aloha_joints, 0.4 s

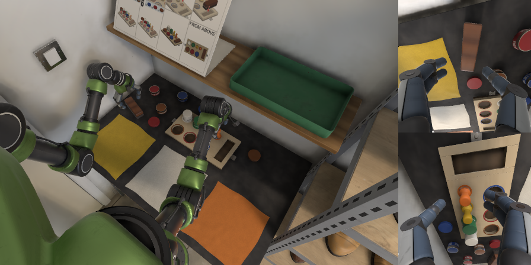R joints -19 26 83 -14 -72 -159, 656 -48 92, -1 -1 -100, -100 4 1, 72, tips 0 -45 145, 12 44 146, -12 43 146. L joints 25 9 110 25 -86 145, 527 374 99, 0 0 -100, 96 -28 0, 66, tips 0 42 145, 12 -41 147, -12 -41 147. Torso joints 599. Base. Camera 131 -308 991, 43 30 -85, 59 -80 1
[0.428, 0.150, 1.912, 0.433, -1.496, 2.529, 0.52, 0.000, 0.042, 0.145, 0.012, -0.041, 0.147, -0.012, -0.041, 0.147, -0.334, 0.456, 1.448, -0.248, -1.259, -2.777, 0.57, 0.000, -0.045, 0.145, 0.012, 0.044, 0.146, -0.012, 0.043, 0.146, 0.599, 0.000, 0.000, 0.000]

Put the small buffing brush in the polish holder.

[0.433, 0.156, 1.813, 0.440, -1.415, 2.486, 0.52, 0.000, 0.042, 0.145, 0.012, -0.041, 0.147, -0.012, -0.041, 0.147, -0.202, 0.417, 1.527, -0.232, -1.286, -2.809, 0.58, 0.000, -0.046, 0.145, 0.012, 0.045, 0.146, -0.012, 0.045, 0.146, 0.599, 0.000, 0.000, 0.000]
